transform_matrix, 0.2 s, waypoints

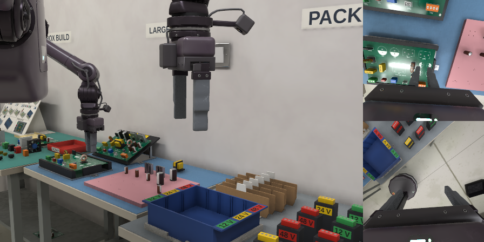R 388 -424 322, 0 0 -100, 0 -100 0, 110. L 242 449 80, 0 0 -100, 57 -82 0, 18. Base. Camera 230 -999 409, 24 96 -16, 97 -24 0
right matrix: 1.000 0.000 -0.001 0.388 0.000 -1.000 0.000 -0.424 -0.001 0.000 -1.000 0.322; gripper: 0.110
left matrix: 0.820 0.572 0.005 0.242 0.572 -0.820 0.003 0.449 0.005 0.001 -1.000 0.080; gripper: 0.018
base: 0.000 0.000 0.000

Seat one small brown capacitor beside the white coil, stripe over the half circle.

right matrix: 1.000 0.000 -0.001 0.390 0.000 -1.000 0.000 -0.424 -0.001 0.000 -1.000 0.322
left matrix: 0.784 0.621 -0.001 0.286 0.621 -0.784 -0.005 0.418 -0.004 0.003 -1.000 0.080; gripper: 0.026
